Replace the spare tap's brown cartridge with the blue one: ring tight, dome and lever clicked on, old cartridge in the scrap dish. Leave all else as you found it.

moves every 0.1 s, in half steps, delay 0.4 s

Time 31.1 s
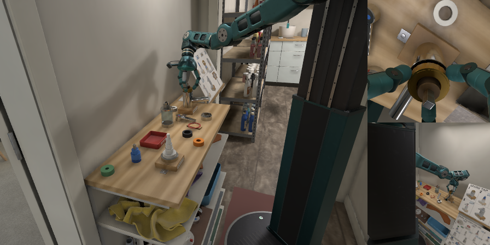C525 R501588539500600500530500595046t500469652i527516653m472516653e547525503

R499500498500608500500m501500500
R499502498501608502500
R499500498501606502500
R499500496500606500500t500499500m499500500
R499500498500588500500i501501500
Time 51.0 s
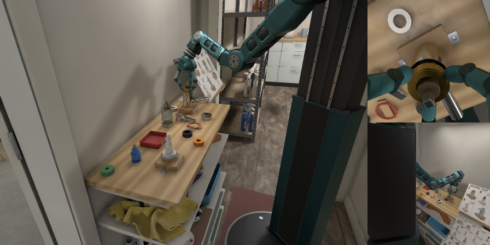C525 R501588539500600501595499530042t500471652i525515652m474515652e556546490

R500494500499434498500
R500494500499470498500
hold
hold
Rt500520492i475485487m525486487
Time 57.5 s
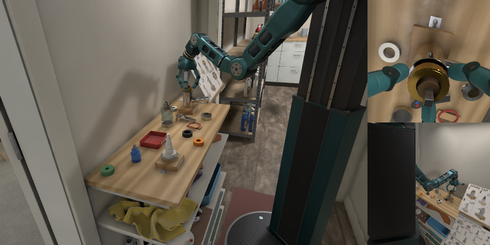C525 R501588539500600500578500437052t500465652i529517652m470517652e557552481

R500500500500498500500t500501500i495497500m501500500
R500500500500486500500t500505499i493496498m506496498
R500500500500468500500t500513495i483490493m517490493
R500498500500440500500t500521491i475485486m526485487
R500498500500406500500t500523490i472484484m528484485
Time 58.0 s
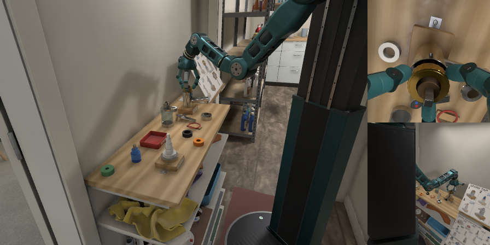C525 R501588539500600500579500438046t500469653i527516653m472516653e557552482

R500496500500386500500
R500494500500378500500
R500494500500378500500i474485486
R502494499500378500500
R502494499498386501500
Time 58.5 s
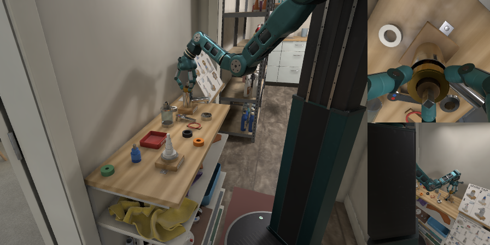C525 R501588539501600501599500488042t500471652i525514652m474515652e557550485

R500494500498400501500
R501494502500410500500
R502494499500438500500
R502494499500474500500
hold
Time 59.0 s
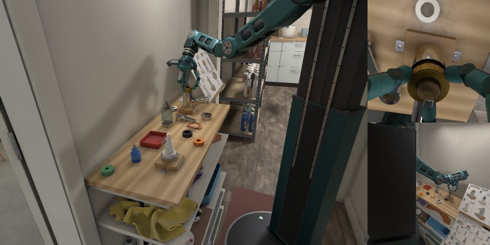C525 R501588539500600500557500582042t500471652i525514652m474515652e551534499

hold
R502496499t500515495i482490492m518489492
R502498499t500503499i496497499m505497499
R502498499500502500500t500499500i501500500m499500500
R502500499500508500500t500499500i501501500m499501500
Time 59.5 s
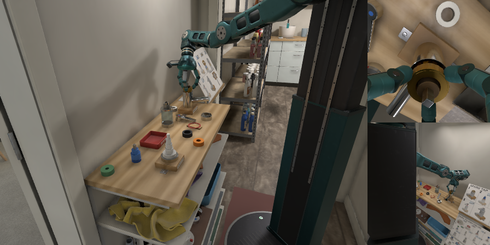C525 R501588539500600500524500597042t500471652i525514652m474515652e545520504

R500502500500538500500t500499500i501501500m499501500
R500502500500568500500t500498500i501501500m498501500
R502500499500588500500t500498499i502501499m498501499
R502500499500598500500t500498499
R501502498500604500500i502501500m499500500
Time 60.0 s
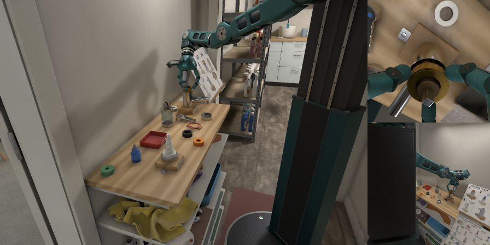C525 R501587539500600500530500595047t500468653i527515653m472516653e545521504

R501502498500608500500i502501500
R501500498501608502500
R499500498501606502500t500500501
R499500498500606500500
R499500498500608500500
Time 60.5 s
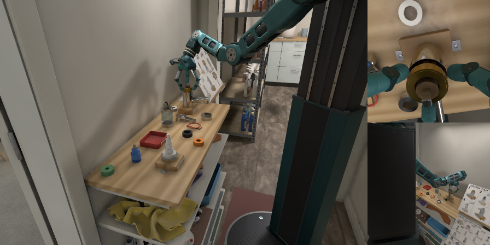C525 R501588539501600500592499539052t500465652i529517652m470517652e554541495

R498500499500584500500
R498500499502542499500
hold
hold
hold
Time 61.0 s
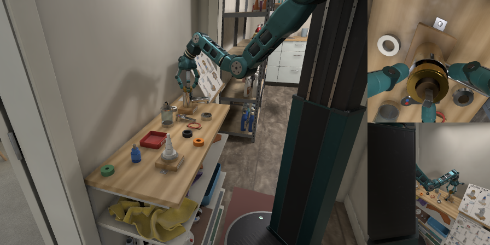C525 R501588539500600500584500446053t500465653i530517652m470517653e557551483

R502500499500498500500t500506500i496498500m504497500
hold
R499500498500498500500t500506500i496498500m504497500
R500500500500494500500t500501499i496498500m500500499
R500500500500476500500t500506498i495497498m506497498
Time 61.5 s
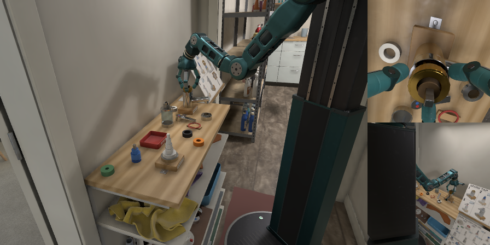C525 R501588539500600501578500438052t500465653i530517652m470517653e556552481

R502498499500454500500t500514495i485491494m517490493
R502498499498422499500t500522491i476486487m526485487
R502498499499394498500t500524490i474485486m528484486
R502496499500380500500
R502494499498378501500
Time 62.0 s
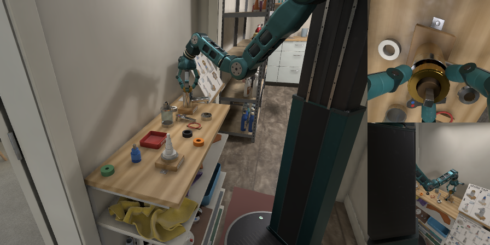C525 R501588539500600501585500448045t500470653i526515652m472516652e557552482

R502494499498378501500
R502494501498380501500
R502494501500392500500
R502494501500404500500
R502494501500422500500
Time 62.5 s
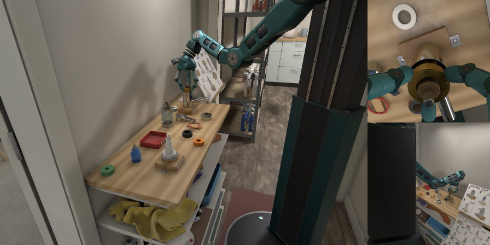C525 R501588539501600501590499543042t500471652i525515652m474515652e555544492

R502494499500456500500
hold
R501494502499498498500
hold
hold
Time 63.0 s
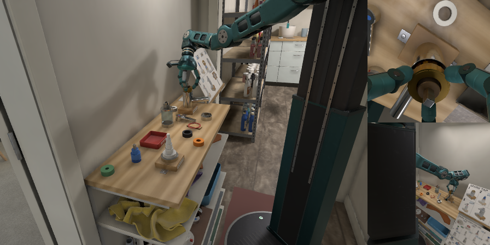C525 R501588539500600500526500596042t500471652i525515652m474515652e546524503

R502494501
hold
hold
R502496501t500515494i483490492m518489492
R502498501501502502500t500504499i496498499m504497499
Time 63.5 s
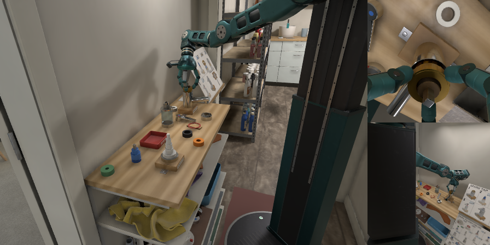C525 R501587539500600500524500597042t500471652i525514652m474515652e545520504

Rt500499500i501500500m499500500
R502500499500508500500t500499500i501501500m499501500
R500502500500538500500t500499500i501501500m499501500
R500502500500568500500t500498500i502501500m498501500
R502500499500586500500m498501500
R502500499500598500500t500498499
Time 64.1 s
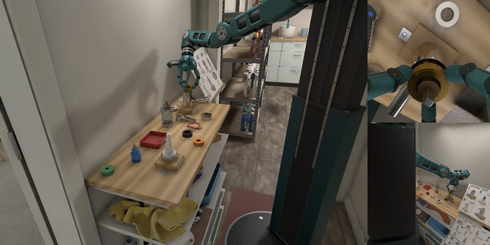C525 R501587539500600500525500597045t500469653i526515652m473516653e545521504

R501502498500606500500t500499500
R501502496500608500500t500500499
R501500496500606500500
R499500498500606500500i501501500
R499500498501608502500t500499500
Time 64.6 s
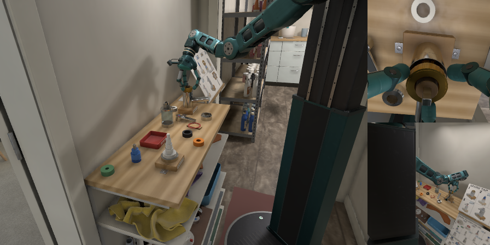C525 R501587539500600501576499565051t500466653i529516652m470517653e553537497

R499500498501608502500
R499500498500582500500
R498500501500540500500
hold
hold
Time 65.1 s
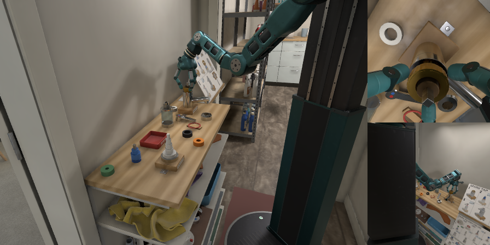C525 R501587539500600500596500471052t500466652i529517652m470517653e557550485

R502500499502500499500
hold
R499500498
Rt500504500i496498500m505497500
R499500498499498498500
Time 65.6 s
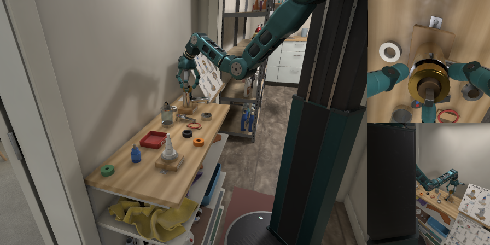C525 R501587539500600500578500438053t500465652i530517652m470517653e557552482

Rt500504500i496498500
R500500500500498500500t500504500i496498500m500500499
R500498500500486500500t500507498i491495497m510494496
R500498500500468500500t500515494i481489491m521488490
R500498500498440501500t500521491i473484485m529483485
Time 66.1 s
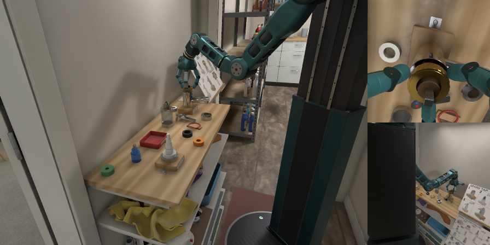C525 R501588539500600501579500438047t500468652i528516652m472516653e557552481

R500496500498406501500m527484486
R500496500500386500500i474485486
R500494500500380500500
R500494500500378500500
R500494500501378502500
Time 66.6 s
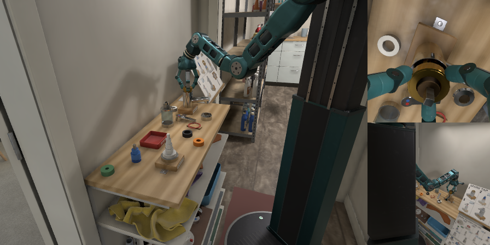C525 R501588539501600500591500459043t500470652i526515652m474515652e557551484

R500492500499384502500
R500492500498398501500
R498494501500410500500
R499498498500440500500
R499500498500474500500
